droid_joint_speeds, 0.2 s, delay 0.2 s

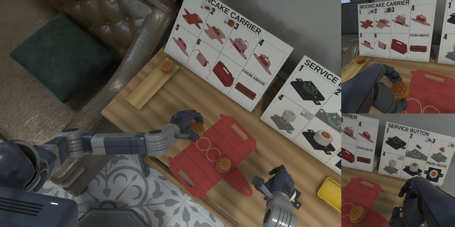R joints 55 61 -69 87 62 -64 33, 591 -219 148, 2 42 -91, 100 -5 0, 14, tips 18 26 106, 17 68 107, 6 44 74, -10 40 66, -21 39 59. L joints 22 34 -64 94 -6 -76 95, 575 52 75, 35 -39 -85, -78 -62 -4, 41, tips 15 -18 124, 24 -74 125, 6 -74 125, -10 -42 56, -22 -41 51. Torso joints 563. Base. Camera 202 -188 1291, 26 26 -93, 73 -69 1

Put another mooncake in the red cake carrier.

[0.00, 0.00, 0.00, 0.00, 0.00, 0.00, 0.00, 0.86, 0.000, 0.000, 0.000, 0.000, 0.000, 0.000, 0.000, 0.000, 0.000, 0.000, 0.000, 0.000, 0.000, 0.000, 0.000, -0.41, 0.02, 0.03, -0.34, -0.15, 0.09, 0.31, 0.72, 0.000, 0.000, 0.000, 0.000, 0.000, 0.000, 0.000, 0.000, 0.000, 0.000, 0.000, 0.000, 0.000, 0.000, 0.000, 0.000, 0.000, 0.000, 0.00]
